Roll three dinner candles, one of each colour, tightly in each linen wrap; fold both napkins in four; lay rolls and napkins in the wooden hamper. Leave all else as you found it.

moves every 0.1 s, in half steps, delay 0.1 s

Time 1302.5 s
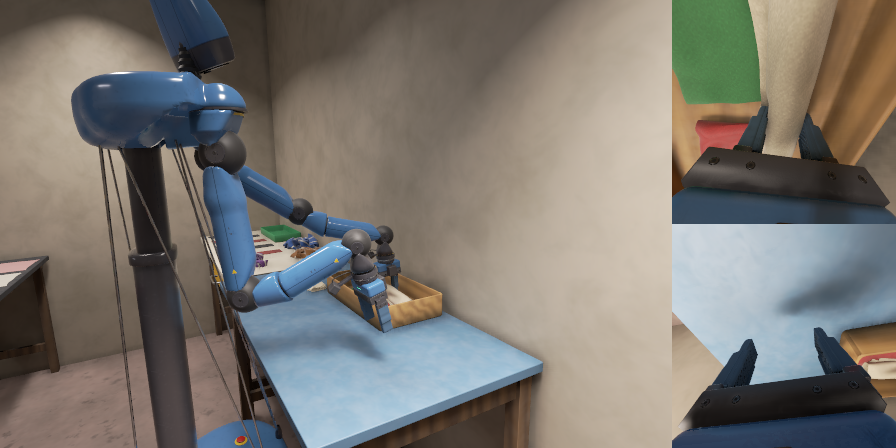C510 R523611483522597509457501590080e436585481 L544631589508600503590491542043e464547584

hold
hold
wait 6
L498502500500500500505
hold
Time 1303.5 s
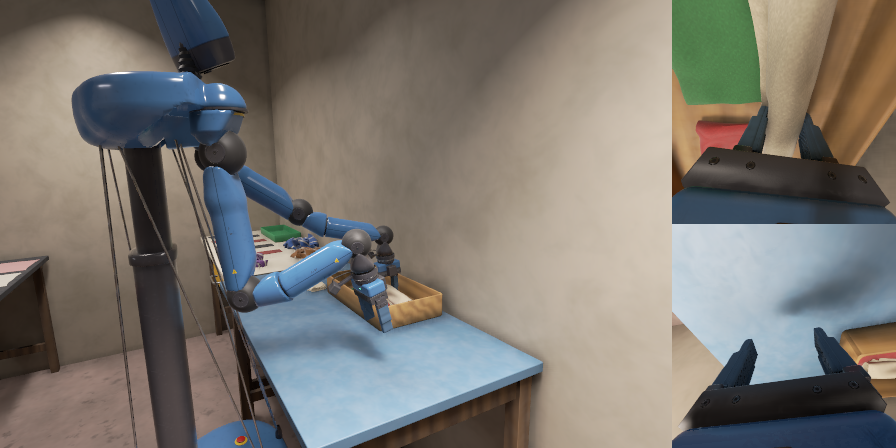C510 R523611483522597509457501590080e436585481 L544631589508600503590491542043e463547584

hold
hold
L500498500501500498505
hold
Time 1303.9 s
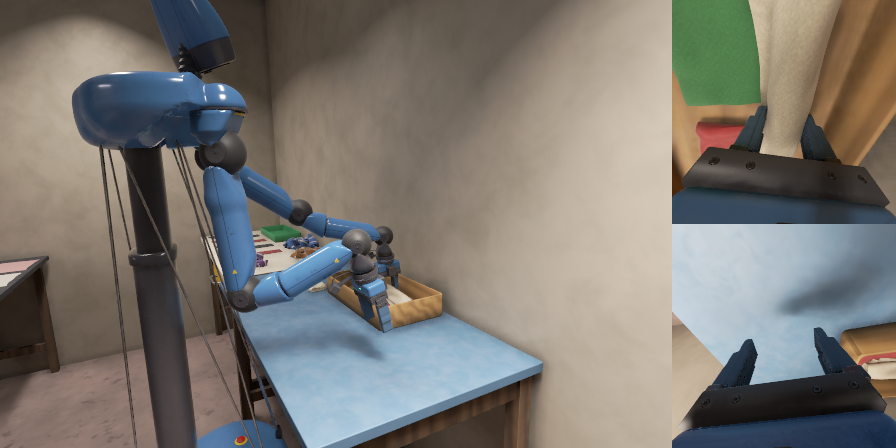C510 R523611483522597509457501590080e436585481 L544632589508600503590491542048e463548584

L500500498500500500505
hold
L500500500500500500505
hold
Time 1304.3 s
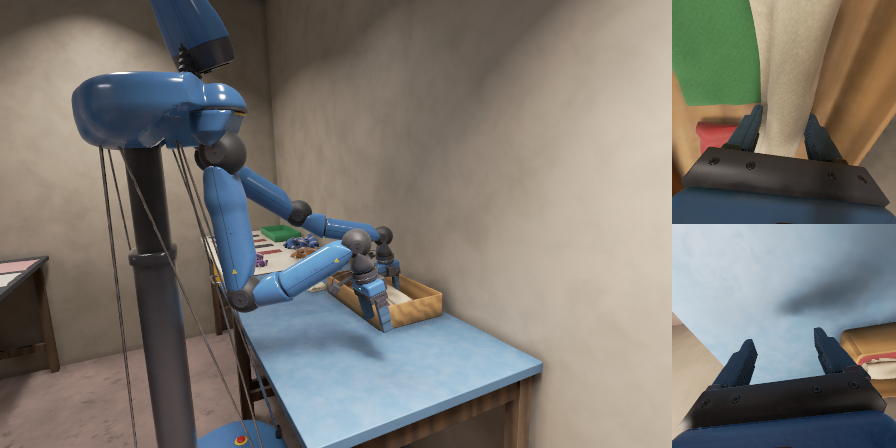C510 R523611483522597509457501590080e436585481 L544632589509600504590491542058e463548584

L500498500500500500506
hold
hold
hold
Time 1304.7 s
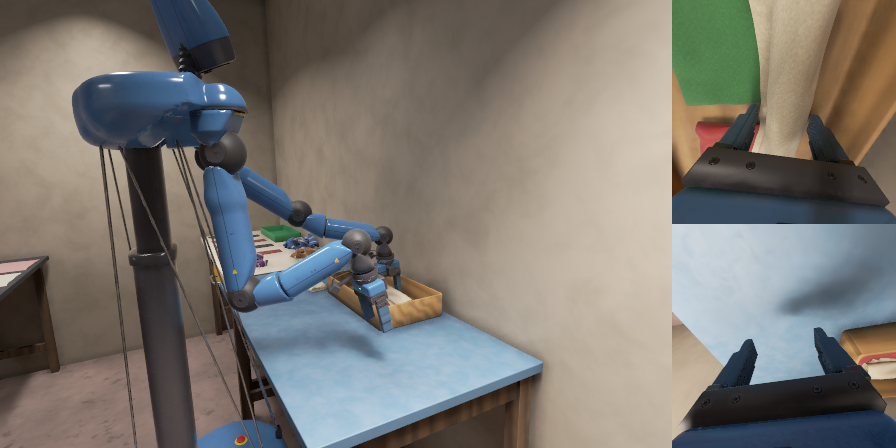C510 R523611483522597509457501590080e436585481 L544631589509600504590491542069e462549584

L500492500
L500482500
L496466501
L492454500
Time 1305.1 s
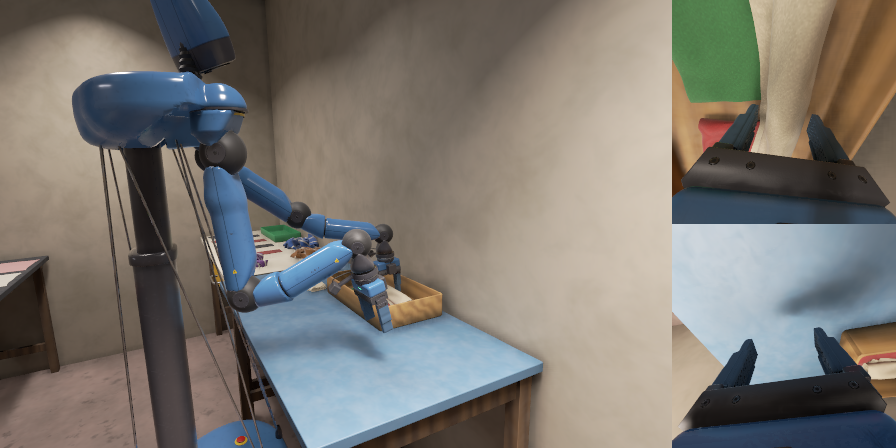C510 R523611483522597509457501590080e436585481 L544629589509600504590490542069e461550584

L486446503
L478446509500500498503
L465452516501500498500
L454462523501500498500
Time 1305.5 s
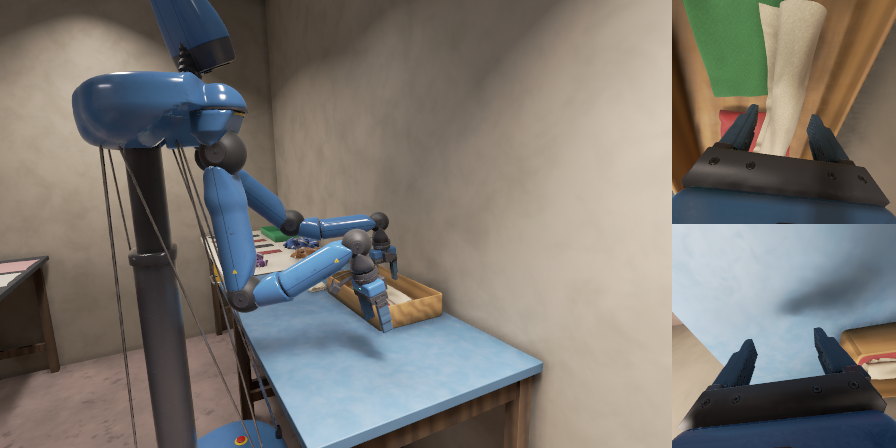C510 R523611483522597509457501590080e436585481 L540617591510599504590489542069e455557584

L449468528501500496500
L444472532501498496504
L442478534501500498500
L443482538501500498500
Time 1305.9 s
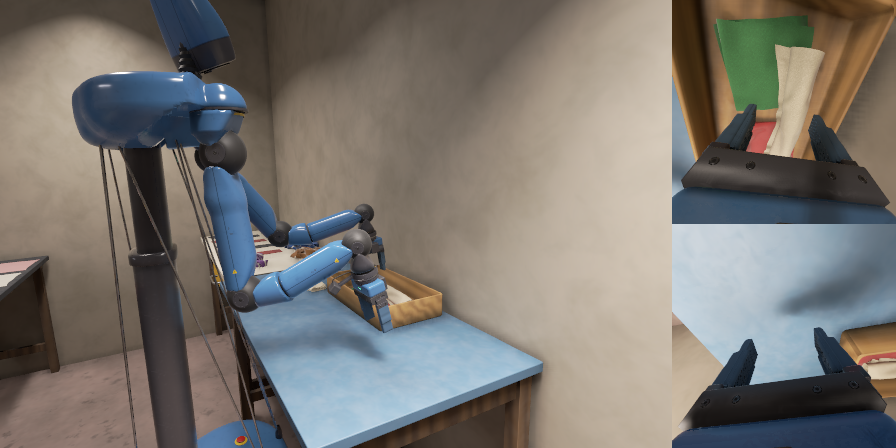C510 R523611483522597509457501590080e436585481 L529610597514599505589485542074e444567586

L444488540
L444496542502500500503
L444500542
L443500544
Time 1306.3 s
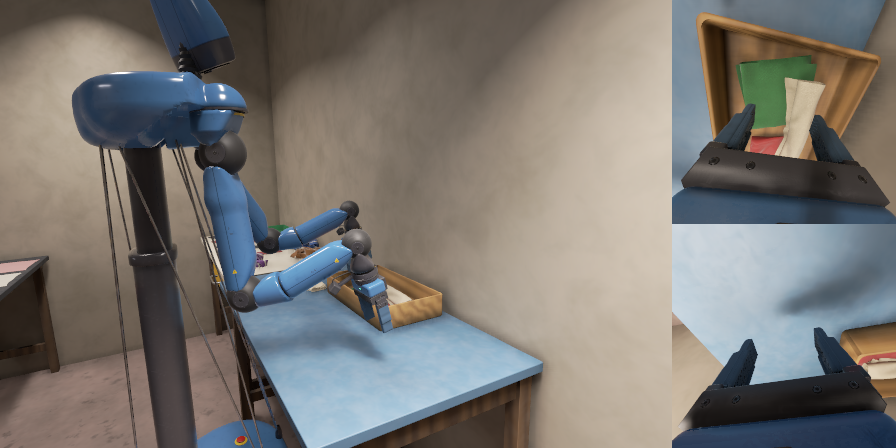C510 R523611483522597509457501590080e436585481 L516608606515599506589484542077e434574589

L443500544
L444502542500500500504
L442502542
L443502544502500500500
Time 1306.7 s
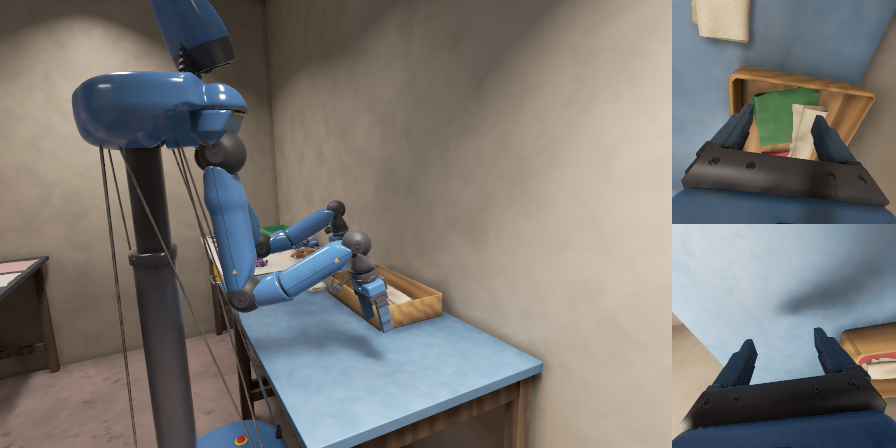C510 R523611483522597509457501590080e436585481 L504608615516599506589484542081e424578591

L444502544
L444502544500500500503
L444502544
L444506544500500502500
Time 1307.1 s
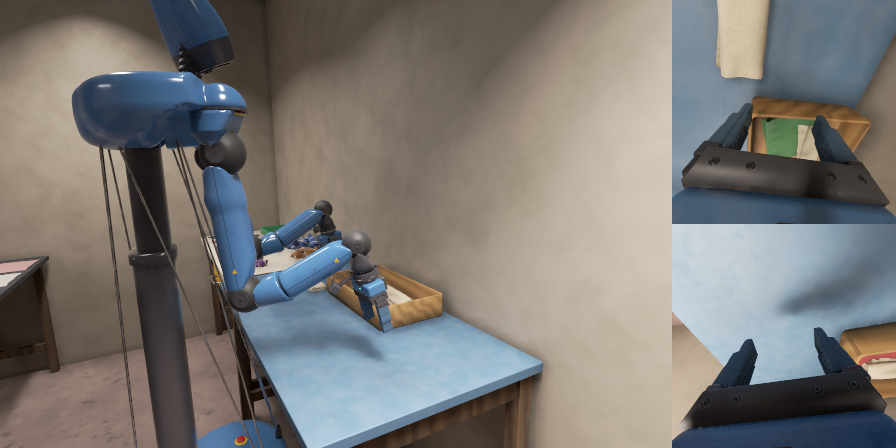C510 R523611483522597509457501590080e436585481 L493608624516598506589483542084e415581592

L444512544499500504500
L447516545499500506500
L449518547497500507500
L449520547498500509500
